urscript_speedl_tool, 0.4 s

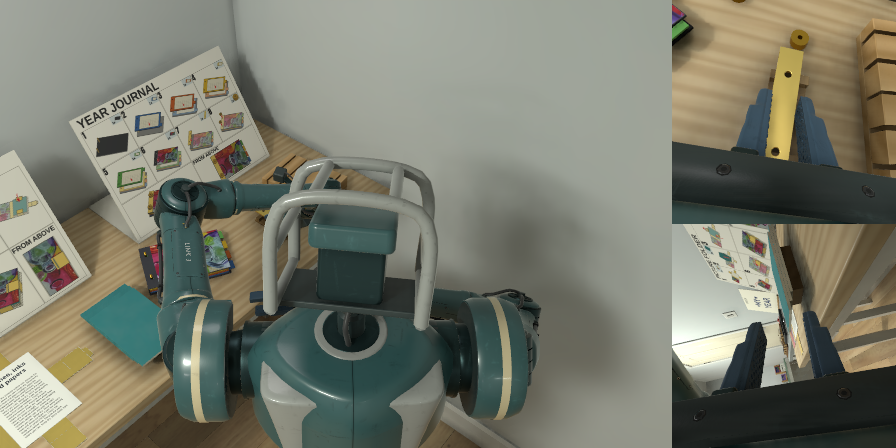R -146 1007 848, -99 17 -2, 17 98 6, 34. L -135 1030 1130, -57 67 47, 65 1 76, 22. Base. Camera 1071, 0 68 73, 100 0 0

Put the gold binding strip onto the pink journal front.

speedl(in_tool([0.000, 0.000, 0.000, 0.00, 0.00, 0.00]), a=5) # right
rq_move(177) # right
speedl(in_tool([0.064, -0.152, 0.002, -0.23, 0.00, 0.20]), a=5) # left
rq_move(255) # left
set_base([0.000, 0.000, 0.000])
